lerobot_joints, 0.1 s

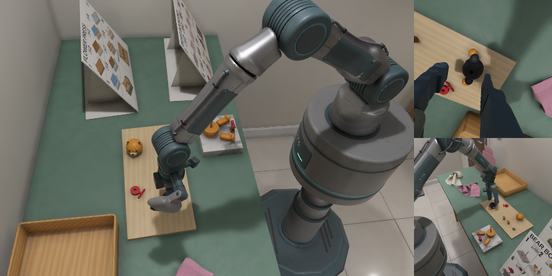R joints -21 49 90 -1 40 6, 606 213 79, 2 -1 -100, -28 96 -1, 66. Torso joints 249. Base. Camera 585 723 970, -8 -63 -77, -100 6 5
{"j1.pos": -20.7, "j2.pos": 49.5, "j3.pos": 90.1, "j4.pos": -1.2, "j5.pos": 39.6, "j6.pos": 5.6, "grip.pos": 74, "t1.pos": 249.3, "forward.pos": 0.0, "left.pos": 0.0, "turn_left.pos": 0.0}

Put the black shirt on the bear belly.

{"j1.pos": -20.5, "j2.pos": 50.0, "j3.pos": 89.6, "j4.pos": -0.4, "j5.pos": 40.0, "j6.pos": 4.8, "grip.pos": 74, "t1.pos": 249.3, "forward.pos": 0.2, "left.pos": 0.3, "turn_left.pos": 0.0}
